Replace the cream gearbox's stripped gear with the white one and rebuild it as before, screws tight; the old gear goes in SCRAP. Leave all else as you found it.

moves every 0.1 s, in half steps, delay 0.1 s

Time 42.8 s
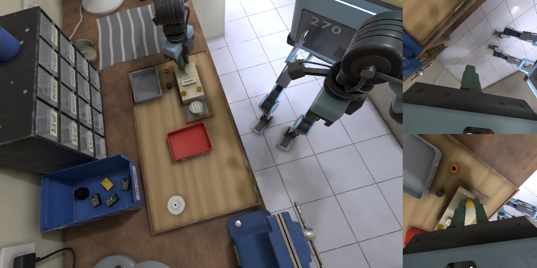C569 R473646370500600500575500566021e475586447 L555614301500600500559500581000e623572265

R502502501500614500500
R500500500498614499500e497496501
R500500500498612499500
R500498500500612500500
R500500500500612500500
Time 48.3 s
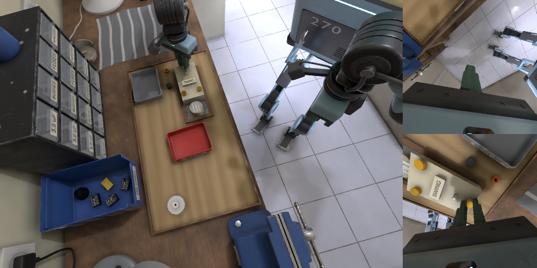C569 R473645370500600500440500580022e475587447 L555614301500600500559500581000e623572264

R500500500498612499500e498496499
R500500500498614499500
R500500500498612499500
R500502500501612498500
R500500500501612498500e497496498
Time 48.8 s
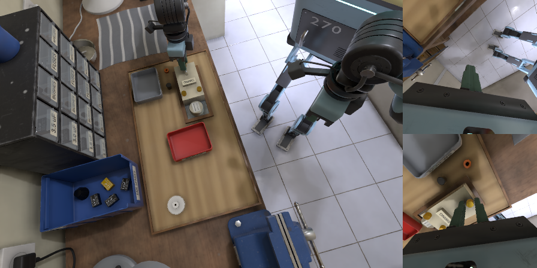C569 R473646370500600500541500591022e474587447 L555614301500600500559500581000e623572264

R500500500498612499500
R500500500497612501500
R500500500498612499500e497496501
R500500500498614499500
R500500500500614500500
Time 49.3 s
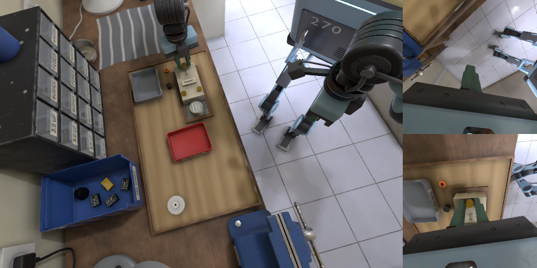C569 R473646370500600500600500507022e475586447 L555614301500600500559500581000e623572265

R500500500501612498500
R500500500498612499500e498498499
R500500500498612499500
R500500500498612499500
R500500500500612500500e497496501
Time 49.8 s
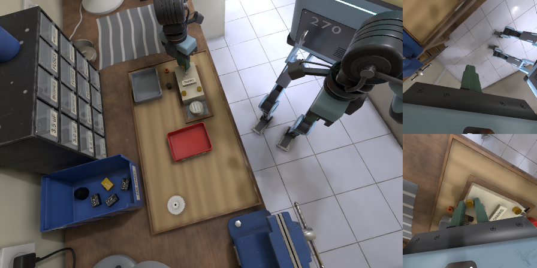C569 R473646370500600500554500416022e474586447 L555614301500600500559500581000e623572264

R500500500500612500500
R501500498498612499500
R500500500499614497500
R500500500498614499500e500496500
R500500500500612500500
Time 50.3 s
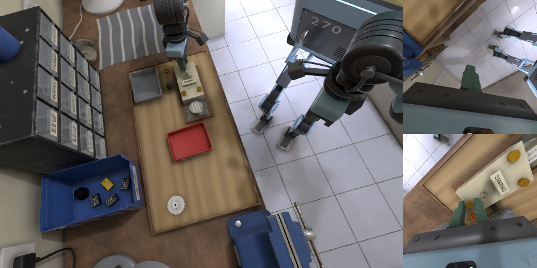C569 R473646370500600500462500408022e475586447 L555614301500600500559500581000e623572265

R500500500500612500500
R500502500499610497500
R500500500498578499500
R500500500500532500500
R500498500500506500500
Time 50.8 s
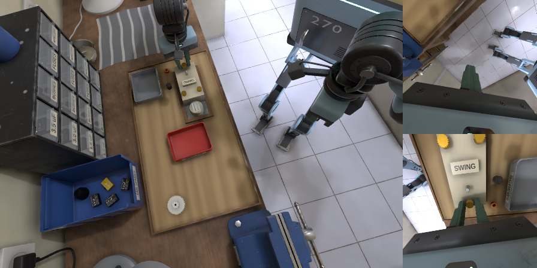C569 R473646370500600500404500471022e474586447 L555614301500600500559500581000e623572265

hold
R500500500
hold
R500500500500486500489e500492500 Le498500499
R500500500500444500500
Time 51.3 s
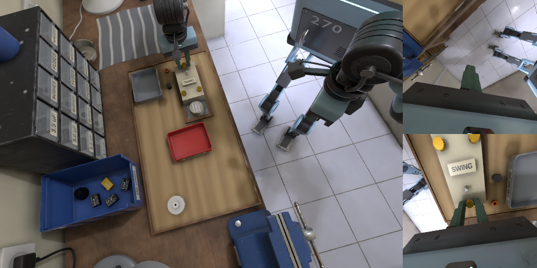C569 R473646370500600500406500467022e475586447 L555614301500600500559500581000e623572265

R500500500502406501500
R500500500502390501500
R500500500502386501500
R500500500500388500496e499498502
R500500500500388500500
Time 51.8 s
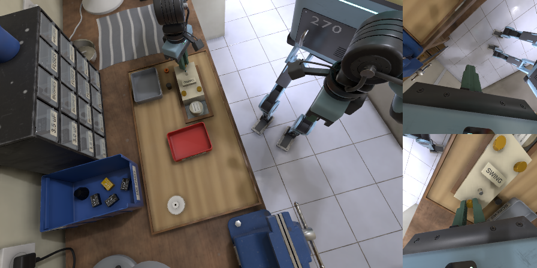C569 R473646370501600500476501403014e474586447 L555614301500600500559500581000e623572265

R498500499499386502500
R498500499501388503500e499498502
R498500499501388503500
R498500499500388500500
R498500499500388500500
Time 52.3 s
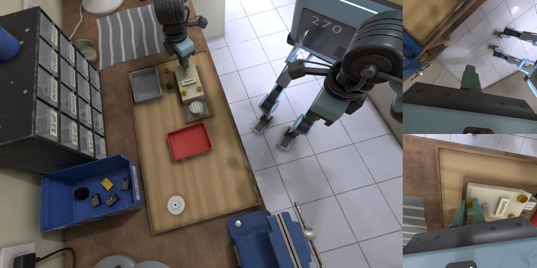C569 R473646370500600500573500432014e474586447 L555614301500600500559500581000e623572265

R498500499501388503500e500496500 Le498500499
R499500497501388503500
R499500497500386500500
R499500497500386500500
R501500498500388500500e499498502
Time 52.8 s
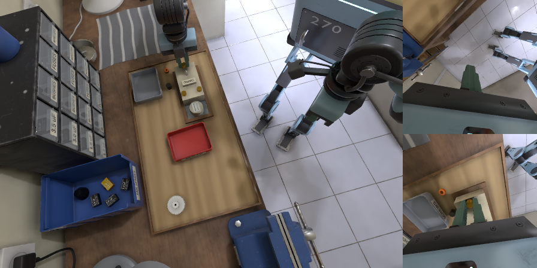C569 R473645371500600500591500542014e474586447 L555614301500600500559500581000e623572265

R501500498500388500500
R501500498499388502500
R501500498499386502500
R501500498502386501500e498498499
R501500498502388501500
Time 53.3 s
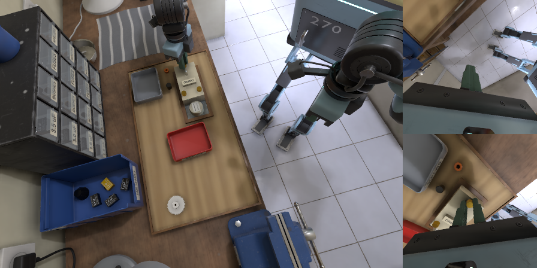C569 R473645370500600500506500600014e474586447 L555614301500600500559500581000e623572265

R501500498500388500500
R501500498500388500500e499498502
R501500498502388501500
R503500499502388501500
R502500501500388500500
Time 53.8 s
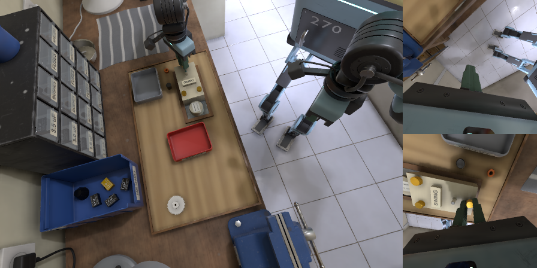C569 R473645370500600500416500554014e474587447 L555614301500600500559500581000e623572265

R502500501500392500500e499498502
R500500500502430501500
R500500500500474500500
hold
hold
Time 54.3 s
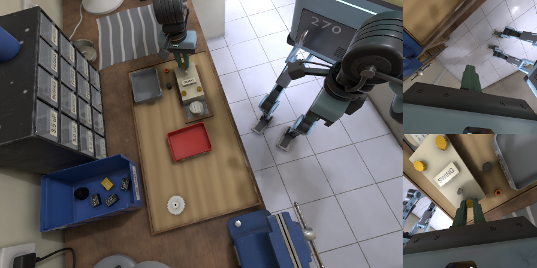C569 R473645370501600500401501515014e475586447 L555614301500600500559500581000e623572265

R500500500500548500510
R500500500500596500508
R500500500500612500500
R500500500498612499500e499496502
R500500500498612499500
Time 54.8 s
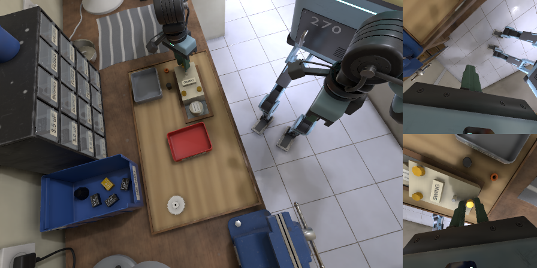C569 R473646370500600500440500580022e475586447 L555614301500600500559500581000e623572265

R500500500498612499500
R500502500500612500500
R500500500500614500500e498496499
R500500500498614499500
R500498500498612499500
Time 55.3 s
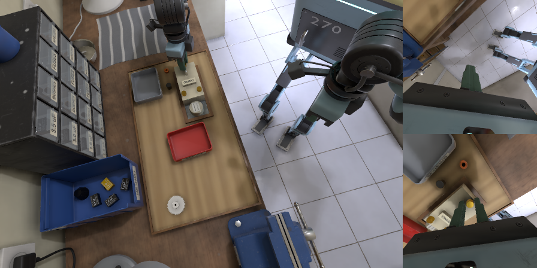C569 R473645370499600500542500591022e474586447 L555614301500600500559500581000e623572265

R500500500498612499500e500496500
R500500500498612499500
R500500500498612499500
R500502500501612498500
R500500500500612500500e498498499
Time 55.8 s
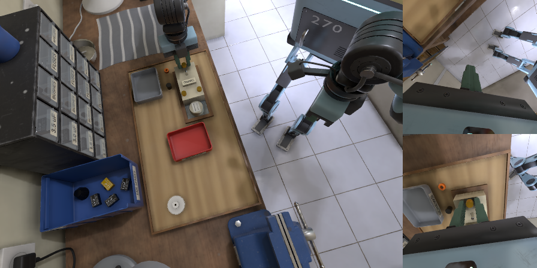C569 R473645370500600500600500507022e474586447 L555614301500600500559500581000e623572265

R500500500498614499500
R500498500498614499500
R500500500500612500500e498496499
R500500500500600500500
R500500500500560500500
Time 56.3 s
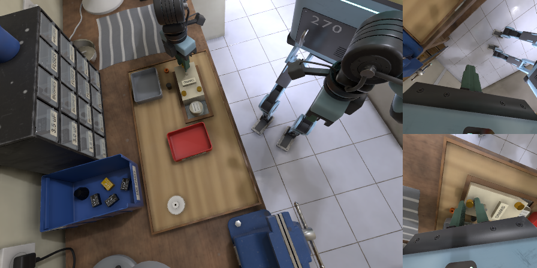C569 R473645370500600500552500415022e474586447 L555614301500600500559500581000e623572265

R500500500500520500500
R500500500
hold
R500500500500488500490
R500500500500448500500
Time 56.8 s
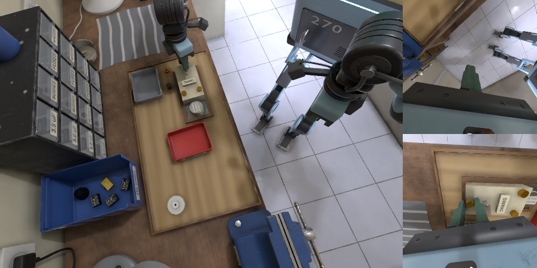C569 R473645370500600500557500418015e474586447 L555614301500600500559500581000e623572265

R500500500500408500500
R500500500502390501495e500496500 Le498500499
R500500500502386501500
R500500500500388500500
R500500500500388500500
